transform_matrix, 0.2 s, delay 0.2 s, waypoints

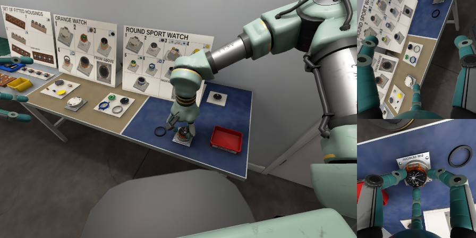R 426 -86 48, 0 0 -100, 95 31 0, 44, tips 0 -30 147, 27 15 146, -26 15 147. L 459 336 255, 35 -72 -59, -94 -28 -21, 142, tips 0 82 147, 71 -41 147, -71 -41 147. Base. Camera 103 -11 497, 64 -10 -76, -16 -99 0
right matrix: -0.308 0.951 0.003 0.426 0.951 0.308 0.000 -0.086 -0.001 0.003 -1.000 0.048; gripper: 0.044; thumb: 0.000 -0.030 0.147; index: 0.027 0.015 0.146; middle: -0.026 0.015 0.147
left matrix: 0.015 -0.936 0.352 0.459 -0.629 -0.283 -0.725 0.336 0.778 -0.210 -0.593 0.255; gripper: 0.142; thumb: 0.000 0.082 0.147; index: 0.071 -0.041 0.147; middle: -0.071 -0.041 0.147
base: 0.000 0.000 0.000

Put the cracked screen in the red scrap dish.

right gripper: 0.035; thumb: 0.000 -0.024 0.147; index: 0.023 0.013 0.146; middle: -0.021 0.012 0.147
left matrix: 0.014 -0.936 0.352 0.459 -0.629 -0.282 -0.724 0.336 0.777 -0.211 -0.593 0.254
base: 0.000 0.000 0.001
